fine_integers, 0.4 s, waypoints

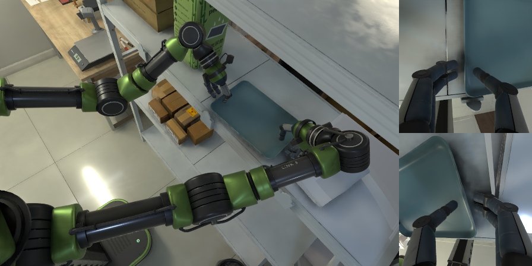R 768 -390 633, 12 24 -96, -15 -96 -25, 28, tips 0 -23 145, 12 22 147, -12 22 147. L 725 -114 634, 19 -22 -96, -4 -98 22, 27, tips 0 22 145, 12 -22 146, -12 -21 146. Camera 300 -444 1288, 36 34 -87, 77 -64 7
76751,-38977,63277,-28792,2334,-1492,2794,0,-2313,14527,1151,2201,14678,-1151,2180,14664,72483,-11409,63380,29056,-214,2917,2716,0,2230,14519,1152,-2249,14646,-1151,-2141,14636

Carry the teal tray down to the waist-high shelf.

76733,-38957,63155,-28787,2334,-1477,2819,0,-2334,14534,1152,2200,14647,-1151,2200,14646,73018,-11290,63409,28419,3217,1928,2704,0,2244,14515,1151,-2158,14649,-1152,-2158,14631
